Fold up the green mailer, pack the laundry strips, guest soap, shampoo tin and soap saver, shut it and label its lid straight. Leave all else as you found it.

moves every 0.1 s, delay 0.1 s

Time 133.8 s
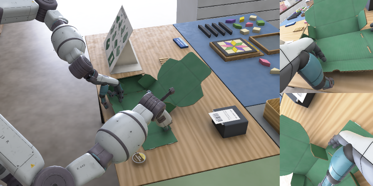C535 R510712516484528595545587481119t521476646i529640648m506640649e426684387 L456727547511598482421497438040t521484653i521401654m509446593e369634632

L515497504489503513500e502484503
L514498504489503514500e505484501
L515498503489504514500t500499501e506488499
L515499503488504514500e507492497
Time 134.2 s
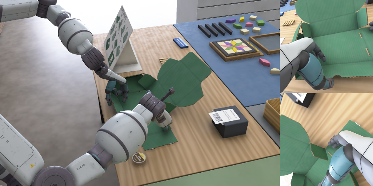C535 R510712516484528595545587482119t521476646i529640648m506640649e426684387 L461726548493595469421475444041t521484653i521401654m509446593e371629632

L514500503488504514500
Rm497524490 L513501502489503515500t501498500
L512502502489503515500
Rm496523490 L512503501489503513500
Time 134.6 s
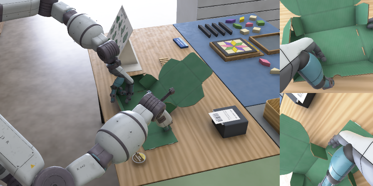C535 R510712515484529595546587481119t521476646i529640648m507641649e426684387 L465725549472585455426451454041t521484654i521401654m509446593e374627630

L508512502493502508500
R502509498 L504519501t501498500e505509493
R499502495m496523490 L500518500
R494494491 L499516499t500493500i499493501
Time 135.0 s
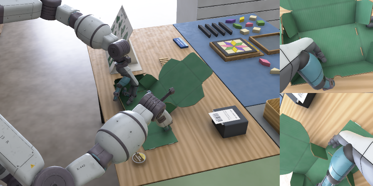C535 R509712516484528595546587482119t521476646i529640648m507644648e425683386 L468726549461576448431439462040t522488653i522408653m509446593e377630626

R482494486503497501500m495517492 Lt500493500i499489502
R469496483506494501500m495510495 Lt500492500i498485502
R462499482508492501500m496503498 Li498481502
R462498482509491501500m496500500e476498469 Lt500493500i498479502
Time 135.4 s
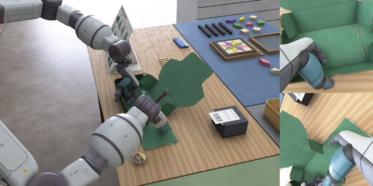C535 R501709510480525595547587487119t521476646i529640648m506658641e421683378 L468727549462576448430439462035t522485653i522413653m509446593e377630627

R462498483509491501500m498496501e476496470 Li498477502
R466497487508492500500t503500500m501488505 Li498476501
R481498502505495500500m503484507 Li498474501
R497500518m503487506 Lt501498500i499472500
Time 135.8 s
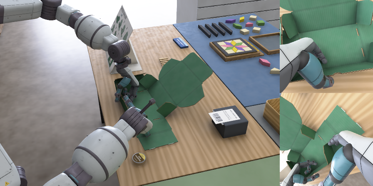C535 R484707503469514594548588502119t522476646i529640648m502654643e410681366 L468727549462577448430440461032t521481653i522411654m509446593e377630627

R505501528501499501500m502492503 Li499471500
R507501528 Lt501500500i499469499
R502501527 Lt501500500i499467499
R496501526t498500500 Lt501501500i499465498
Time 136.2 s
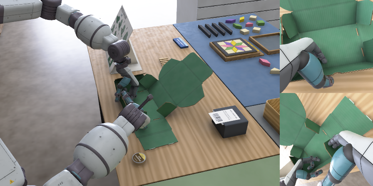C535 R483706513467512594547588505119t524476646i529640648m505641648e413685372 L468727549462577448430440462032t521480653i522410654m509446593e377630627

R489502523 L497514498i499464498
R486502520t498500500 Lt501501500i499462497
R490502512 Lt500501500i498461497
R499502502 Li499460496
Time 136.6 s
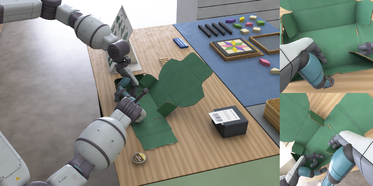C535 R478706522467512594548588505119t522476646i529640648m506641648e414689378 L468726549462577448430440461035t522482653i522409654m509446593e377630627

R513501486 Li499459496
R523501471 Li499458495
R523502458 Li499457495
R519504455 Li499455494
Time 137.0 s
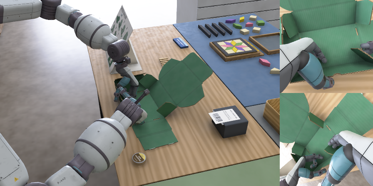C535 R482706515468512594548588505119t521476646i529640648m506640648e413685373 L468726549462577448430440462037t521484653i522407654m509446593e377630627

R526505475501499502500
R537506500502498503500
R542508514501498504500
R543508516501499504500
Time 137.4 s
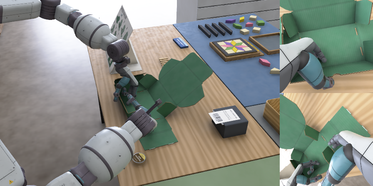C535 R494707507465509593545589508119t521476646i529640648m506640648e417685378 L467726548462577448430440461038t521484653i521405654m509446593e377630627

R542507514501500504500 Li500457494
R542507513501500504500e526497534
R543507513501499504500 Lt500498500
R543508514500499503500
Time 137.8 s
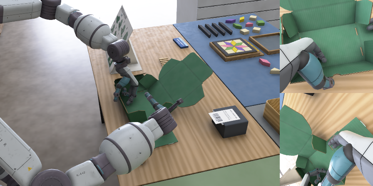C535 R509709512464506593540591510119t521476646i529640648m506640648e425685389 L467726549462577448430440461038t521484653i522405654m509446593e377630627

R542509514500500503500 Lt501497500
R539507512501500503500 Li501457494
R526505508
R511504504499501501500 Lt500497500
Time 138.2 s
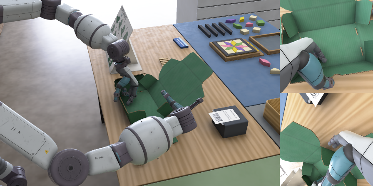C535 R525711517461502592535593513119t521476646i529640648m506640648e436682407 L467726549462577448430440461038t522484653i522406654m509446593e377630627

hold
hold
hold
hold
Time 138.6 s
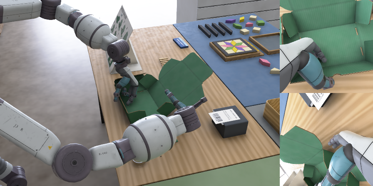C535 R527711518462502592535593512119t521476646i529640648m506640649e437681409 L467726549462577448430439461038t522484653i522405654m509446593e377630627

R504504501
R505505501
R506506502m500501500 Lt499497499
hold
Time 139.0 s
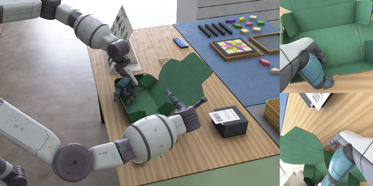C535 R528711518462502593535593512119t521476646i529640648m506639649e437681409 L467726549462577448430439461038t522484653i522405654m509446593e377630627

Rm500503499
R504505501 Lt500497500
Rm500504499
R503505503 Lt500498501
R500505514500500499500m500505498
R497506526501499498500m500505498
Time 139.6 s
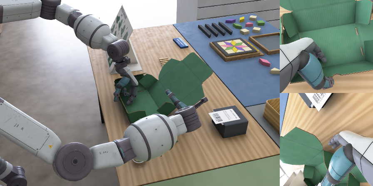C535 R528711519462502593535593512119t521476646i529640648m506638649e437681410 L467726549462577448430440461037t521483653i522405654m509446593e377630627

R495507533501499498500
R494507533500499497500m500505499
R492507522501498493500 Lt500498500
R489508509502496488500m499506499
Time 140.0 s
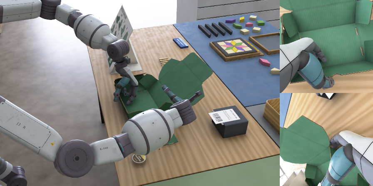C535 R525711530461504592539591512119t521476646i529640648m507639649e437683415 L467726549462577448430439461037t521483653i522405654m509446593e377630627

R488508502502494486500m498505498e490509487 Li500457494
R488507502502494485500e490508487
R487508502502496485500m497503499
R486507501502498485500i501500500m497501499
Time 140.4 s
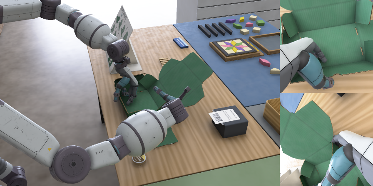C535 R519713532457512589557580517119t522476646i529640647m507643648e434686411 L467726549462577448430439461038t521483653i522405654m509446593e377630627

R485507501502499485500m498500500
R485506500502499484500m499498500
R485506500502499484500i500499501m501497501
R486507501501500484500i500498501
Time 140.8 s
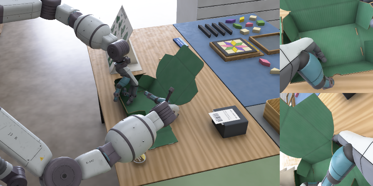C535 R512715531458521589575563520119t522476646i530641647m504644647e426691403 L467726549462577448431439461038t521484653i522405654m509446593e377630627

R487508502500500484500m501498501
R488508501500500484500i499497501 Lt501497500
R488509501500500484500
R489508501500501484500
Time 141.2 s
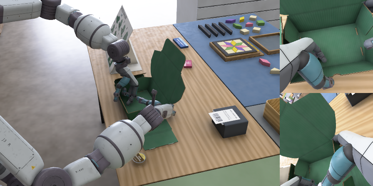C535 R506717531465530589588542520119t521476646i530640647m505641648e419695397 L467726549462577448431439461038t521484653i522405654m509446593e377630627

R491507500502503485500
R492507499503504486500i501498501
R496510499502502491500
R500512500
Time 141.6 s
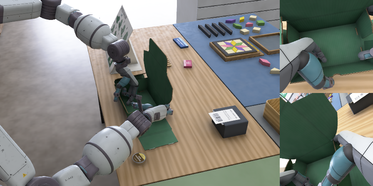C535 R501719530476535591596521518119t521476646i529640647m505640649e410700392 L467726549462577448431439461038t521484653i522405654m509446593e377630627

R502516501 Lt501497499
R501519501
R500517502t495500500i500498501 Lt501499500
R499515502501501499500t492500500 Lt500502500
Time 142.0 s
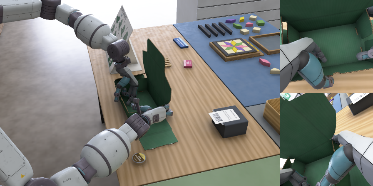C535 R502722529477536590597518518119t528476646i530640648m505640649e410700393 L467726549462577448431439461035t522480653i522405654m509446593e377630627

Rt490500499 Lt499503501
Rt489501499
Rt488501498 L500513500t499498500i498479500
R497514503t487500498e492505499 L500499500t499493500i499498502
